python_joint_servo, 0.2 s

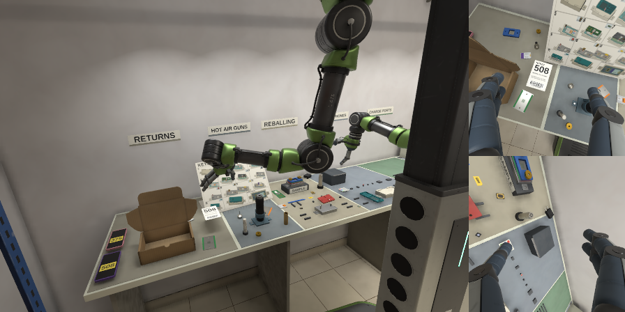R joints -5 -7 112 6 -99 8, 525 -169 1041, 72 7 -69, 70 -10 71, 113, tips 0 -66 146, 12 64 147, -12 64 147. L joints 70 4 97 54 -110 38, 368 571 1042, 57 17 -80, 29 -96 1, 126, tips 0 75 145, 12 -74 147, -12 -74 147. Torso joints 826. Base. Camera -504 688 1411, 94 -21 -28, -24 -97 -7
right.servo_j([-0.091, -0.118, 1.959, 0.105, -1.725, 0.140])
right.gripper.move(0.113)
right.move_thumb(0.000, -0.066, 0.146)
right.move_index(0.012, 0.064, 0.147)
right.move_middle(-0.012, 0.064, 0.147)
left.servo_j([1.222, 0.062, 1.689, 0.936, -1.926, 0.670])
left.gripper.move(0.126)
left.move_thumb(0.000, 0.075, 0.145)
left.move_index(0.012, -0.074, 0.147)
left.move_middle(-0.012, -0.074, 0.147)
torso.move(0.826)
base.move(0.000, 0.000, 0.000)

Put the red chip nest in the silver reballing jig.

right.servo_j([-0.207, -0.069, 1.820, 0.072, -1.796, 0.203])
right.gripper.move(0.097)
right.move_thumb(0.000, -0.056, 0.145)
right.move_index(0.012, 0.054, 0.146)
right.move_middle(-0.012, 0.054, 0.146)
